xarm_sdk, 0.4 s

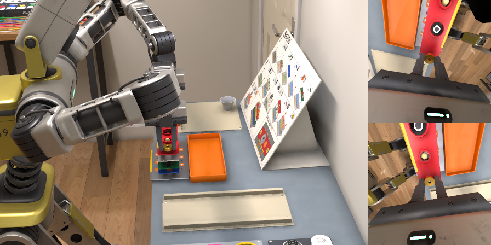R 343 -10 101, 0 0 -100, 100 -1 0, 25. L 353 158 120, 0 0 -100, -100 2 0, 25. Base. Camera 306 -1413 912, 5 88 -47, 100 -8 -5
right.set_servo_cartesian([342.8, -10.4, 100.9, 179.9, 0.0, 89.2])
right.set_gripper_position(193)
left.set_servo_cartesian([353.0, 157.9, 120.4, 179.8, -0.1, -91.1])
left.set_gripper_position(194)
base.move(0.0, 0.0, 0.0)

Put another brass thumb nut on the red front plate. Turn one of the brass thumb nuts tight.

right.set_servo_cartesian([342.8, -10.4, 100.7, 180.0, 0.0, 89.3])
right.set_gripper_position(132)
left.set_servo_cartesian([352.5, 158.9, 100.7, 179.8, -0.1, -91.1])
left.set_gripper_position(133)
base.move(-0.1, 0.0, 0.0)
